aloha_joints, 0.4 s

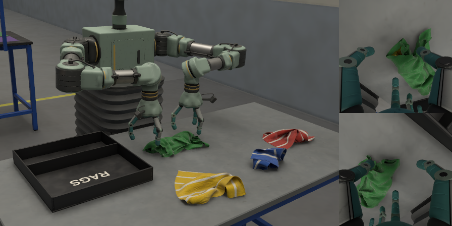R joints 89 31 -92 115 -126 106 50, 433 -105 59, 0 0 -100, -100 -1 0, 101, tips 0 -59 147, 51 29 147, -51 29 147. L joints 89 29 -93 114 -126 105 52, 431 93 58, 0 0 -100, 100 0 0, 101, tips 0 59 147, 51 -29 147, -51 -29 147. Torso joints 344. Base. Camera 1580 -873 655, -75 56 -34, 59 81 4
[1.556, 0.507, -1.624, 1.997, -2.191, 1.840, 0.912, 0.71, 0.000, 0.059, 0.147, 0.051, -0.029, 0.147, -0.051, -0.029, 0.147, 1.549, 0.538, -1.613, 2.003, -2.201, 1.852, 0.869, 0.71, 0.000, -0.059, 0.147, 0.051, 0.029, 0.147, -0.051, 0.029, 0.147, 0.344, 0.000, 0.000, 0.000]

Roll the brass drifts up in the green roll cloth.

[1.532, 0.506, -1.635, 2.000, -2.211, 1.824, 0.926, 0.74, 0.000, 0.061, 0.147, 0.053, -0.031, 0.147, -0.053, -0.031, 0.147, 1.525, 0.545, -1.623, 2.020, -2.230, 1.837, 0.898, 0.74, 0.000, -0.060, 0.147, 0.053, 0.031, 0.147, -0.053, 0.031, 0.147, 0.344, 0.000, 0.000, 0.000]
